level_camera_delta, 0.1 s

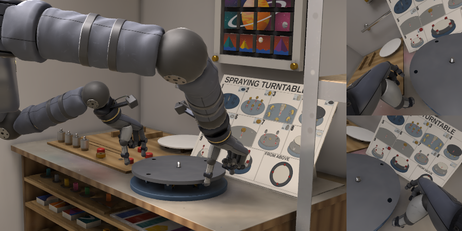R 122 404 1352, -12 97 19, 68 -6 73, 59, tips 15 -3 124, 15 97 125, 6 44 74, -10 40 66, -21 39 59. L -101 403 1523, 15 99 -2, -54 6 -84, 41, tips 15 -8 125, 15 -85 125, 6 -43 74, -10 -40 66, -21 -39 59. Base. Camera 461, 0 18 98, 100 -1 0

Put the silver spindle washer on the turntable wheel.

R502476499500500500499t500501500i500500500m500500500r500500500l500500500 L498477502500500500501t500500500i500500500m500500500r500500500l500500500 B500500500
